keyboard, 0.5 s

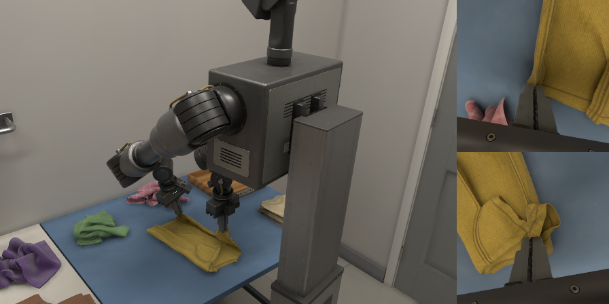R 15 870 1280, 3 100 3, 74 -5 67, 2. L -154 908 1439, 23 95 19, -66 30 -69, 2. Base. Camera 1755, 2 41 91, 100 -4 0

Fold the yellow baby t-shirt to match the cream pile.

R> a29 f24 s30 i1 e3 l2 x1 L> a11 f6 s10 i7 l8 x1
